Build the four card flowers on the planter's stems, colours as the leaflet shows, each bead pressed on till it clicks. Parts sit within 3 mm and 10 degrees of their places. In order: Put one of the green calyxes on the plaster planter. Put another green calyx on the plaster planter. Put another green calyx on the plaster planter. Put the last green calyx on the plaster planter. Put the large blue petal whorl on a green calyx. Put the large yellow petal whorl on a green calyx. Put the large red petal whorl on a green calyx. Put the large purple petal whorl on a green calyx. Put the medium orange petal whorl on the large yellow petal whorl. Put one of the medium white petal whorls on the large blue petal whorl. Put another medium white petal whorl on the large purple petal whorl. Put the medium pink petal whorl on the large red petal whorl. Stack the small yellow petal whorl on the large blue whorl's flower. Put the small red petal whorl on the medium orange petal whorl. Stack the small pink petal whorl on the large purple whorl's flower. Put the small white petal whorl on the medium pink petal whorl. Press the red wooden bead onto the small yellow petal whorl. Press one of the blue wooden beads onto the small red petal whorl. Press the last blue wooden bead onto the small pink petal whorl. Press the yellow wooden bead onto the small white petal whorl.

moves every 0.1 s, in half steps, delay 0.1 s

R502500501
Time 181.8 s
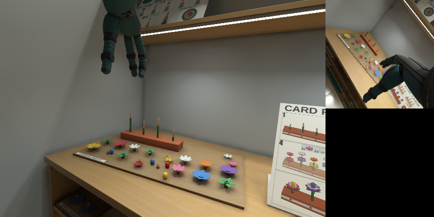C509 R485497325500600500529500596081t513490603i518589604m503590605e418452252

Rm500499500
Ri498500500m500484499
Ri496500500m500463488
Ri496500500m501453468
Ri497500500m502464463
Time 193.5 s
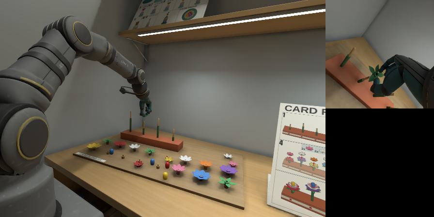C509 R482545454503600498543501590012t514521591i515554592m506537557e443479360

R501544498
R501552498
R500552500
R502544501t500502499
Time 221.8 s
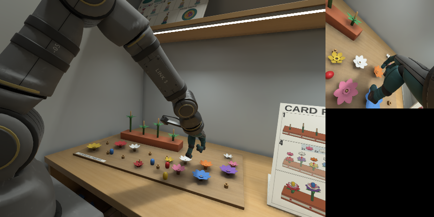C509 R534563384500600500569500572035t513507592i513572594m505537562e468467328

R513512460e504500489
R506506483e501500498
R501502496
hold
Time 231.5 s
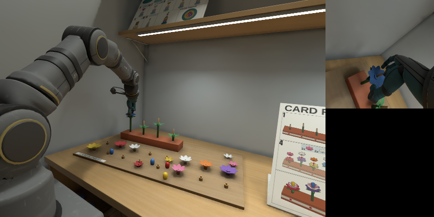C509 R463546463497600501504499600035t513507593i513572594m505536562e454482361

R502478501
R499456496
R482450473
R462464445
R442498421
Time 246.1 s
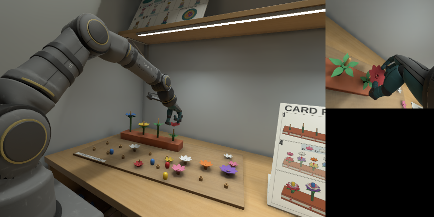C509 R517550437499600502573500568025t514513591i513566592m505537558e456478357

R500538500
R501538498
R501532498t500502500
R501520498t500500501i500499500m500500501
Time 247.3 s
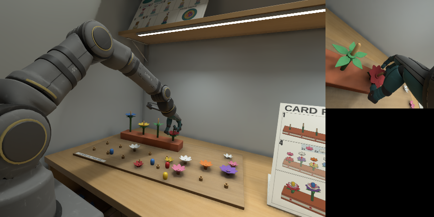C509 R517560437498600502573500568035t513507593i513572594m505536562e457481359

R523442476
R544448450
R568474424498500499500
R577500410
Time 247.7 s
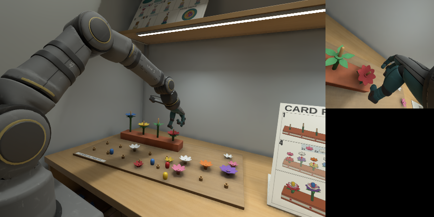C509 R521551432498600502573500568035t513507593i513572594m505536562e458477355

R583520403
R584528402
R584532402498500499500
R583536403
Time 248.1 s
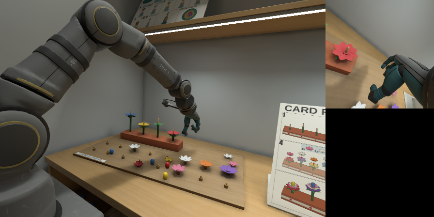C509 R535554415499600501573500568035t513507593i513572594m505536562e465475347

R583536405
R583538403498500499500
R583538403
R580536407
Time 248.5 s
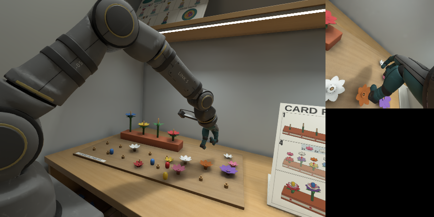C509 R550561399499600500573500568035t513507593i513572594m505536562e475476340

R567530421
R550522441
R528512467
hold
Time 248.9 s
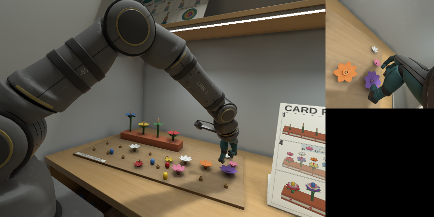C509 R561566386499600500573501568035t513507593i513572594m505536562e484480332

hold
hold
R500516500
R500532500
R500544500
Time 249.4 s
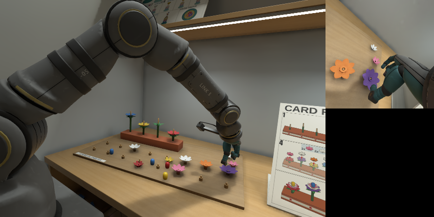C509 R562567385499600500573500568035t513507593i513572594m505536562e486481331

R499540502
R499526502
hold
hold
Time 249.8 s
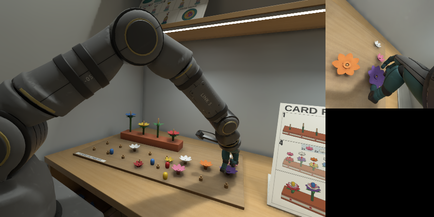C509 R562573385499600500573501568035t513507593i513572594m505536562e488484332

Rt500502499i500497498
Rt501506498i500495498
Ri500495498
Ri500496499
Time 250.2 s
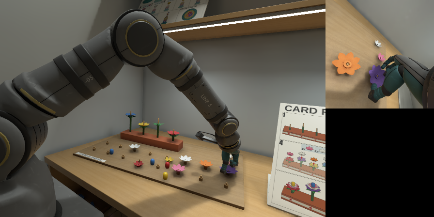C509 R562574385499600500573500568030t513510592i513568592m505536562e488484332

Rt500504499i500495500
Rt499501500i500499500
Rt499503499i500498499m500500498
Rt500503499
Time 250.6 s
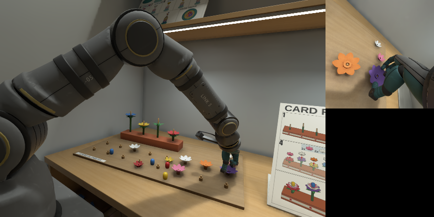C509 R562574385499600500573500568026t513513591i513566592m505536562e488484332

Rm500500497
Rm500500497
hold
hold
R502484501
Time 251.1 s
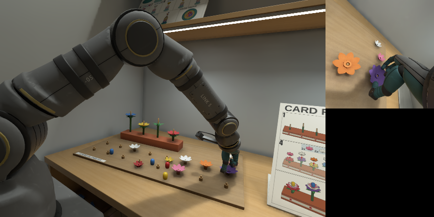C509 R562574385499600500573500568026t513513590i513566591m505536558e488484332

R499464504
R480438521
R459422541
R437418561
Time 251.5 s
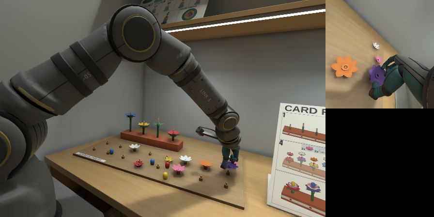C509 R561569386499600500573500568025t513514590i513567591m505536558e486481332

R427422573
R421432579
R418440582498502499500
R415446583
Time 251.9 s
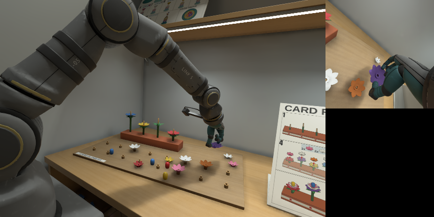C509 R549555397500600500573500568025t513514590i513567591m505536558e474474337

R414448585
R412450584
R412454584
R412458586
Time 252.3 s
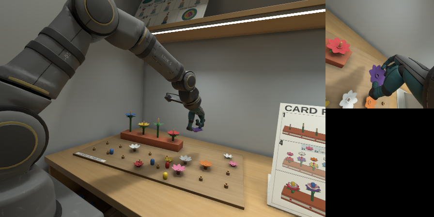C509 R534546412500600499574501568025t513514590i513567591m505536558e463471342

R412464586
R411468588
R411472590
R409478590502502501500
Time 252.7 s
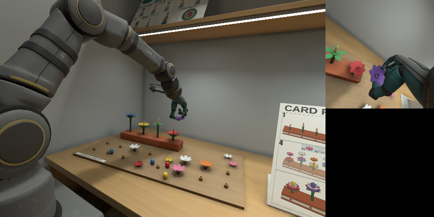C509 R518539427500600499574501568025t513514590i513567591m505536558e456471347

R411486588
R425496574
R444502555
R469502530
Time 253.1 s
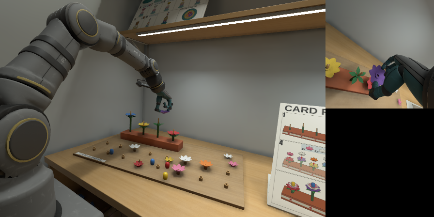C509 R503536442500600500574500567025t513514590i513567591m505536558e450475354

hold
R499500502
hold
hold
hold
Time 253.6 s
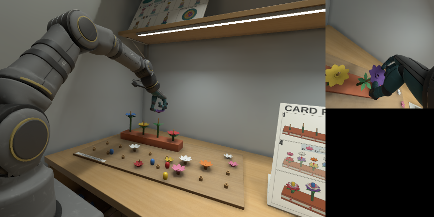C509 R499537446500600500574500567025t513514590i513567591m505536558e449476356

R501512496504498501500
R499526496505496504500
R499536496505496504500
R501538498
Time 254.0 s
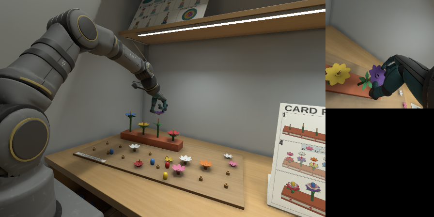C509 R499540446499600502573500568025t513514590i513567591m505536558e449476356

R501538498
R501540498
R501538498
R503532499t500502500i500497500m500500499
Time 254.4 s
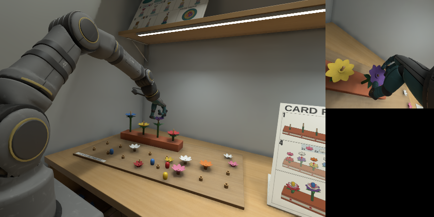C509 R498547446498600502573500568025t513514590i513567591m505536558e449477357

Rt500500501i500499501m500500501
R503508499t501496502i500502502m500500503
Rt501494502i500505502m500500505
R500500500t501494502i500506502
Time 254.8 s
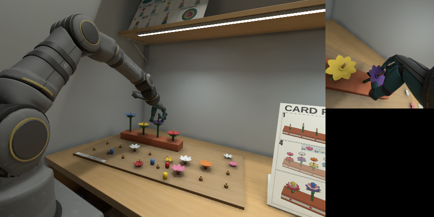C509 R499550446498600502573500568028t514512592i513567592m505536560e449478358

Rt499496501i500504501
Ri500501500
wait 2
R501476498
R506454494500502500500t500502499i500497498
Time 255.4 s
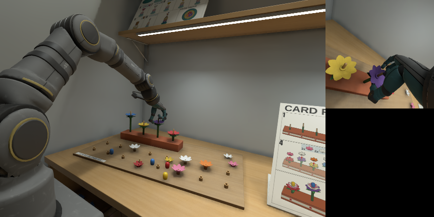C509 R499550446498600502573500568035t513507593i513572594m505536563e449478358

R527448471500508500500t500503499i500498500m500500499
R551464443500516500500t500504499i500497500m500500498
R570496416498522499500t500502499i500501500m500501500
R581522405498526499500i500498499m500500499
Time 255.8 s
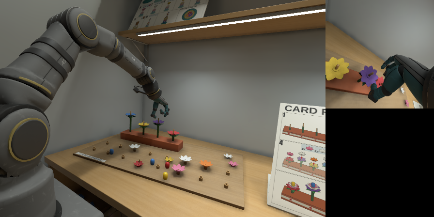C509 R502543442498600503576500565031t513509592i513569593m505536562e449475355

R584542400498526499500m500500498
R584550402498526499500
R584554402498526499500t500501500m500500497
R584554402498526499500t500499500i500499499m500500502
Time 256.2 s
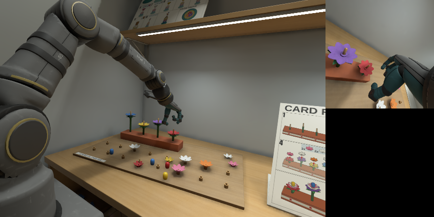C509 R516548425499600502585500553029t513510592i513568592m505537560e452472350

R584554402498526499500t500502499i500497499m500500502
R584554402498526499500t500500499i500500499m500500503
R584552402498526499500i500501500
R581548405498526499500
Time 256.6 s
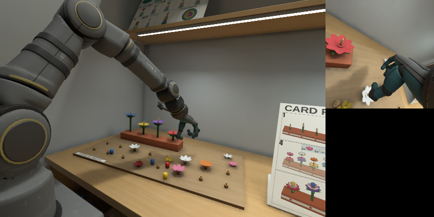C509 R531558408499600501592500539027t513511591i513566591m505537561e456473350

R570538418498522499500
R552526439498516499500
R530514466
R513506485
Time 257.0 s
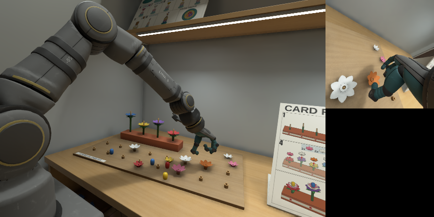C509 R543565393500600500597500526029t513511591i513567591m505537562e462475350

hold
hold
hold
R500516500
R500532500
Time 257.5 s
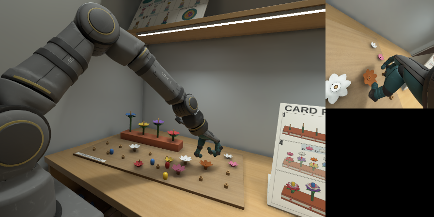C509 R545566391500600500597500525029t513511591i513567591m505537562e463476350

R500542500
R501538498
R501524498
hold
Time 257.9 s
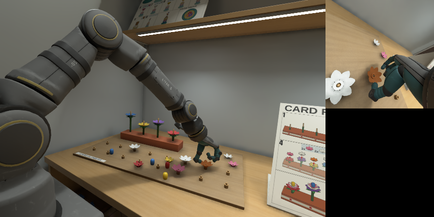C509 R545572391500600500597500525029t513511591i513567591m505537562e464478353

hold
R500500500t500502500i500497500
Rt500505500i500495500
hold
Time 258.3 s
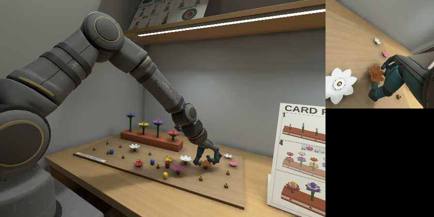C509 R545573391500600500597500525027t513512591i513566591m505537562e465479353

Rt501504500i501495500
Ri501495500
Rt500502500i500495500
Rt500501500i499500500
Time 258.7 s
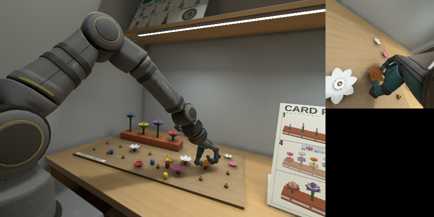C509 R545573391500600500597500525020t514516591i514560592m505537562e465479353

Rt499500499i500499499m500500499
Rm500500498
Rt500502499i501496499m500500497
hold
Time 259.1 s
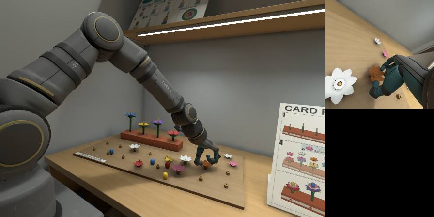C509 R545573391500600500597500525020t513516590i514560591m505537561e465479353

Rm500500498
Rt500501500m500500498
hold
R502498501
R500484500
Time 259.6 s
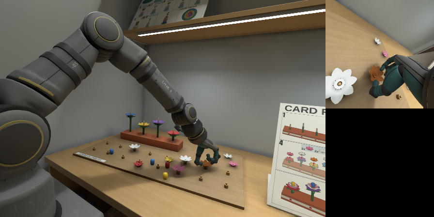C509 R545573391500600500597500525020t514516591i514560592m505537558e465479353

R497466503
R481440519500496500500
R461422540500490500500
R439418562500484500500
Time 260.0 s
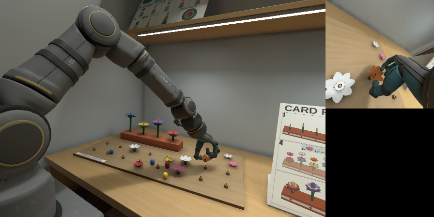C509 R543567393500600500597500526020t514516591i514560592m505537558e463477352

R426424574500482500500
R420434581500482500500
R417440584500484500500
R415446583500484500500
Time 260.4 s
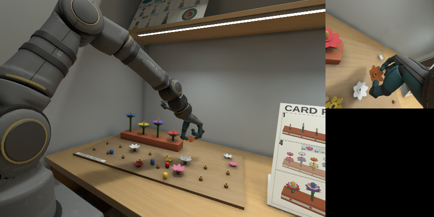C509 R530554406500600500593500536020t514516591i514560592m505537558e455471349

R414450585499484502500
R414456587499482502500
R413460589499482502500
R411466590500482500500
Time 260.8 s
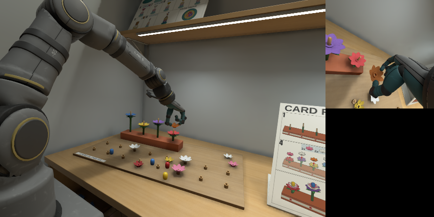C509 R515545421500600500589500545020t514516591i514560592m505537558e448470349

R409470590500484500500
R409478590500484500500e470520532
R411484590500484500500
R410498592500482500500
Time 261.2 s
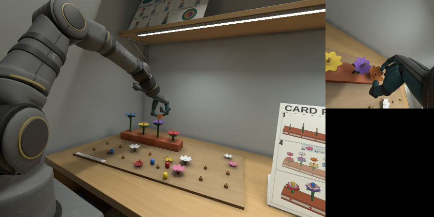C509 R499540436500600499584500554020t514516591i514560592m505537558e444472352

R413508589502484501500
R427516573502486501500
R446516554502490501500
R471512528
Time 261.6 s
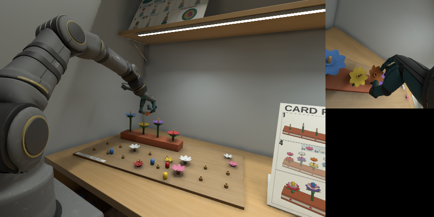C509 R484542451500600499579500561020t514516591i514560592m505537558e440479360

R487506513
hold
hold
hold
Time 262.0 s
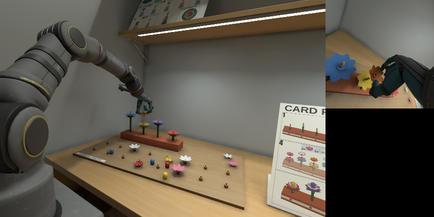C509 R482543454500600500578500563020t514516591i514560592m505537558e439481362

hold
hold
R503498497
hold
hold
R503498499
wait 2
R503512499499498497500
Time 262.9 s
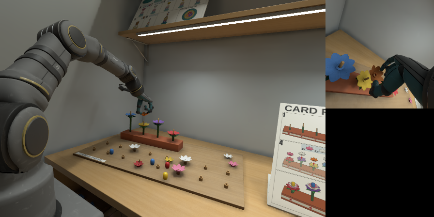C509 R482543453500600500578500563020t514516591i514560592m505537558e439481362

R501526498497498495500
R501536498
R500538500499500497500
R500542500
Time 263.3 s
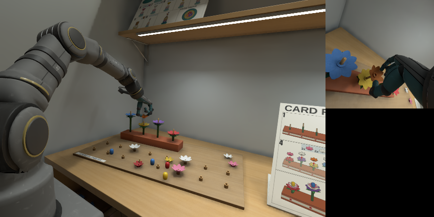C509 R482546453502600499577499563020t514516591i514560592m505537558e438482362

R501546498t501501499i500498499
R501534498t500501500i500499500
Rt500499500i500501500
Rt499498500
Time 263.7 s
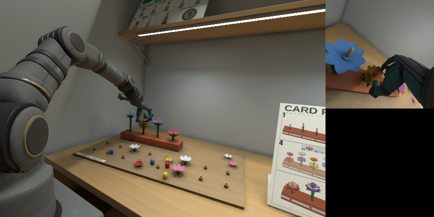C509 R482554453503600498578499563020t514516591i514560592m505537558e438484364

Rt499497500i500502500
Rt499496500i499506500m500500501
Rt499496500i499507500m500500503
Rm500500504
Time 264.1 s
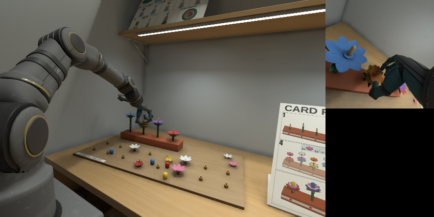C509 R482554453503600499578499563024t513513591i514562592m505537558e437484364

hold
Rm500500502
hold
hold
R503478499
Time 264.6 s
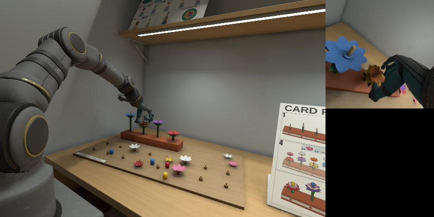C509 R482554453503600499578499563029t513511591i513568592m505537562e438484364

R502458494500498500500
R497454465499486502500
R489470433499472502500
R484508404501460503500
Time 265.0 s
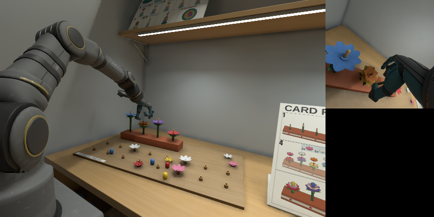C509 R482548450502600498575499566029t513511591i513568592m505537562e438481362

R481544394501456503500
R483574395501456504500
R482584403499458504500
R486576423499464504500
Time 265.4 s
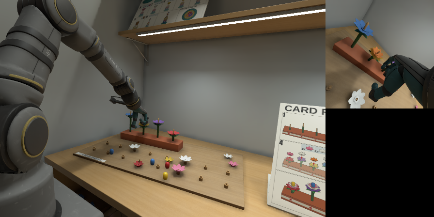C509 R478556433501600500555499583029t513511591i513568592m505537562e440469348

R491558446499472502500
R495534471
R500516487
hold
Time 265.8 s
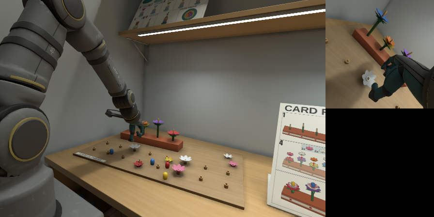C509 R476565424501600500542500591029t513511591i513568592m505537562e446467344

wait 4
R500498500
hold
R500500500
hold
hold
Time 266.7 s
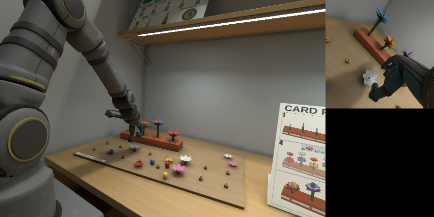C509 R476566424500600500542500591029t513511591i513568592m505537562e447467344

R501516498
R501532498
R501542498
R502540501
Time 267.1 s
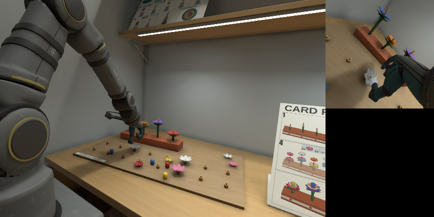C509 R476568424500600500542500591029t513511591i513568592m505537562e447468345

R502526501
hold
hold
Rt501503500i500497500
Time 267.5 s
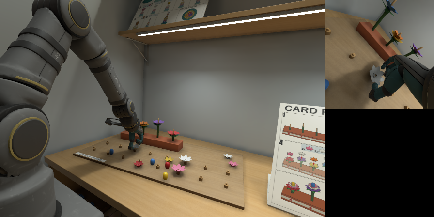C509 R476574424500600500542500591029t513511591i513568592m505537562e447470349

Rt501506500i500495500
Ri500495500
Ri501495500
Ri500495500
